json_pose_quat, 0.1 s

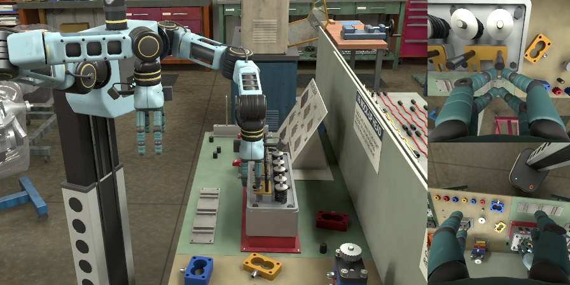R 330 -291 399, 0 0 -100, -44 90 0, 112, tips 19 -66 131, 19 66 131, -19 66 131, -19 -66 131. L 487 -47 194, -1 1 -100, 34 -94 -1, 3, tips 19 10 130, 19 -8 131, -19 -7 131, -19 5 130. Base. Camera 896 -1171 831, -39 83 -40, 91 41 -2
{"right": {"position": [0.330, -0.291, 0.399], "rotation": [0.000, 0.227, -0.974, -0.001], "gripper": 0.112, "thumb": [0.019, -0.066, 0.131], "index": [0.019, 0.066, 0.131], "middle": [-0.019, 0.066, 0.131], "ring": [-0.019, -0.066, 0.131]}, "left": {"position": [0.487, -0.047, 0.194], "rotation": [0.004, -0.985, -0.174, 0.004], "gripper": 0.003, "thumb": [0.019, 0.010, 0.130], "index": [0.019, -0.008, 0.131], "middle": [-0.019, -0.007, 0.131], "ring": [-0.019, 0.005, 0.130]}, "base": [0.000, 0.000, 0.000]}

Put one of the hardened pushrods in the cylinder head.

{"left": {"position": [0.487, -0.047, 0.181], "rotation": [0.003, -0.985, -0.174, 0.002], "gripper": 0.000, "thumb": [0.019, 0.003, 0.127], "index": [0.019, 0.004, 0.125], "middle": [-0.019, 0.005, 0.125], "ring": [-0.019, -0.006, 0.125]}}
